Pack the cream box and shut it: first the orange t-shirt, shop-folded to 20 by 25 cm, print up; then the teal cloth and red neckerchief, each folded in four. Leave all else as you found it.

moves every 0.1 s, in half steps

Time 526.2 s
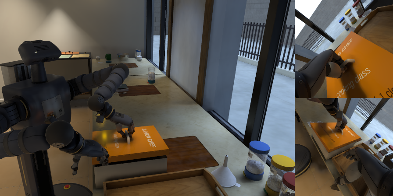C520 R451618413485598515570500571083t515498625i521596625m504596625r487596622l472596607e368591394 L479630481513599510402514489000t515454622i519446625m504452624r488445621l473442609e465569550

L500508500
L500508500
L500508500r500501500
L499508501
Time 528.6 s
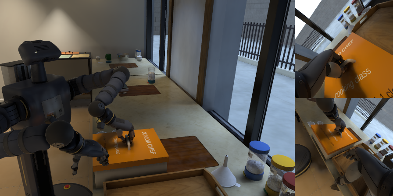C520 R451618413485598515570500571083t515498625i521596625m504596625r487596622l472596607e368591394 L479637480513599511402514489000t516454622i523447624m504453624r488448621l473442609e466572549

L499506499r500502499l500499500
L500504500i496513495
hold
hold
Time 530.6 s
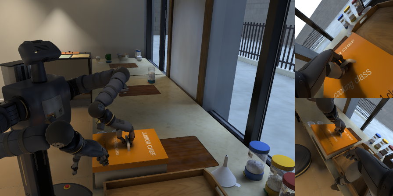C520 R451618413485598515570500571083t515498625i521596625m504596625r487596622l472596607e368591394 L479638480513599510402514488000t516456621i524444625m504451624r487448622l473438609e466573548

Lt498508502i499496501m500491501r500491500l500497500
Lt499508502m500491501l500501500
Lt499512503i498495501m500490502r500491500l500498500
Lt500514503i498495500m500491501r500493500l500496500
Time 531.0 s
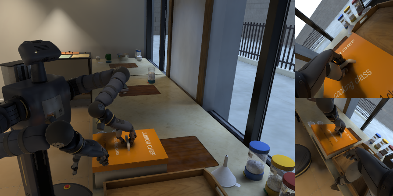C520 R451618413485598515570500571083t515498625i521596625m504596625r487596622l472596607e368591394 L479638480513599510402514488006t515461622i523440626m504442625r487440621l472436609e466573548

L499500501t500514503
L499500501t501520502i499492500m500492500r500493500l500492500
L499498501t500516502i500496500m500496500r500497500l500497500
L500496500t501522500i500491500m500491500r500491500l500491500
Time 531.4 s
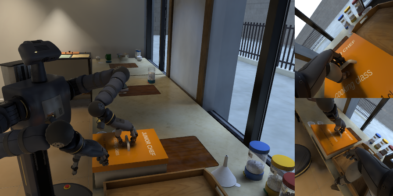C520 R451618413485598515570500571083t515498625i521596625m504596625r487596622l472596607e368591394 L479637480513599510402514488031t515477624i521431626m504431625r487431622l472428609e466573549

L500494500t500514500i500497500m500497500r500497500l500497500
L500490500t501515499i500493500m500493500r500493500l500493500
L500482500t500502500i500495500l500495500
L500474500t500497500i500494500m500494500r500494500l500494500
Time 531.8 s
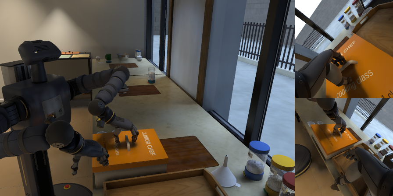C520 R451618413485598515570500571083t515498625i521596625m504596625r487596622l472596607e368591394 L479635480513599510402514488054t516493624i521424626m504424625r487424622l472422609e466572549

L500468500t499494500i500495500m500495500r500495500l500495500
L499470501
L500470503t500499500i500496500m500496500r500496500l500497500
L501464504t500501500l500498500
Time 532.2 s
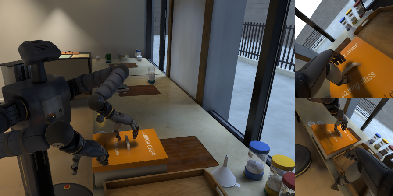C520 R451618413485598515570500571083t515498625i521596625m504596625r487596622l472596607e368591394 L479628480513599510402514488054t515488624i521419626m504419625r487419622l472417609e465569550

L503456509t500504500i500496500m500496500r500495500l500496500
L504454516497504500500i500497500m500497500e496474528
L505458526493508501500t500504500i500496500m500496500r500496500l500496500e500474544
L506460538493510501500t500504500i500496500m500496500r500496500l501499501
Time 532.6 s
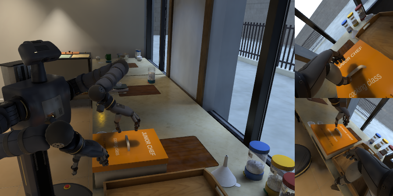C520 R451618413485598515570500571083t515498625i521596625m504596625r487596622l472596607e368592395 L480619483513599508401514490061t515492624i521415626m504415625r487414622l472412609e464564556

L507462548491510503500t500504500i500496500m500496500r500496500l501499500
L510466557491510503500t500505500i500495500m500495500r500496500l501497499
L511470561491510503500t500504500i500496500m500496500r500496500l500495498
L510476562491510503500t500505500i500495500m500495500r500495500l500494498
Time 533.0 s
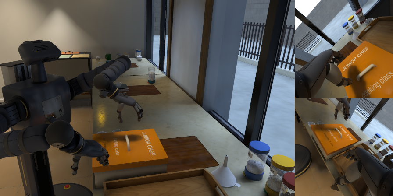C520 R451618413485598515570500571083t515498625i521596625m504596625r487596622l472596607e368592394 L482612495512599500401512497072t515497624i521410626m504410625r487409622l473409608e466562573

L508480561493508501500t500505500i500496500m500496500r500495500l500496498
L510484557494508503500t500505500i500496500m500495500r500496500l500496499e495504579
L509486555494508503500t500505500i500496500m500495500r500496500l500496498
L510488557496506501500t500504500i500496500m500496500r500496500
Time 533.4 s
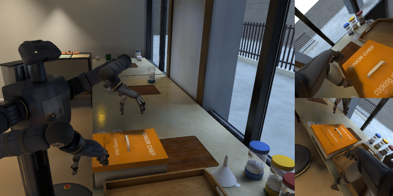C520 R451618413485598515570500571083t515498625i521596625m504596625r487596622l472596607e368591394 L484608507510599495401510503084t515503624i521404626m504404626r487404622l473403606e466564591

L509488558496506501500t500504500i500495500m500495500r500495500l500496498
L509488558494506503500t500503500
L509490558494508503500t500504500i500496500m500495500r500495500l500497499
L508490561496508501500
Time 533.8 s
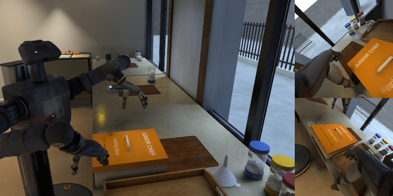C520 R451618413485598515570500571083t515498625i521596625m504596625r487596622l472596607e368591394 L485606518509599491401509507093t515507624i521399626m504399626r487399622l472400604e463568607

L508492561494506500500t500504499i500496499m500496500r501496500l500497498e473524573
L507496557494506500500e470524567
L506498550496506501500t501503499m500497499r500497500l499497498
L506498538497504503500m500498500l500499500
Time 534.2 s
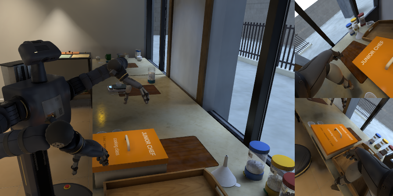C520 R451618414485598515570500571083t515498625i521596625m504596625r487596622l472596607e368592395 L487604531508599486401509512096t515511623i522395625m504395625r488394622l472397602e457574621

L506498527499502501500l500501501
L502500514l500501501
Ll500499500
hold
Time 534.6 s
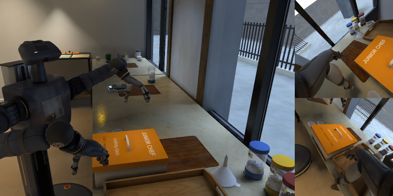C520 R451618413485598515570500571083t515498625i521596625m504596625r487596622l472596607e368592395 L488604535507599485401509513096t515512623i522395624m504393626r487393622l472397603e455576625

hold
hold
hold
hold
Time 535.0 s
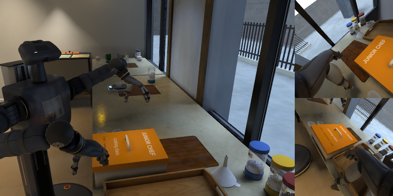C520 R451618413485598515570500571083t515498625i521596625m504596625r487596622l472596607e368592395 L488604535507599485401509513096t515512623i522395624m504393626r487393622l472397603e455576625

hold
hold
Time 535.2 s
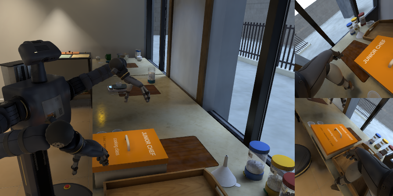C520 R451618413485598515570500571083t515498625i521596625m504596625r487596622l472596607e368592395 L488604535507599485401509513096t515512623i522395624m504393626r487393622l472397603e455576625

hold
hold
hold
hold
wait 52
done
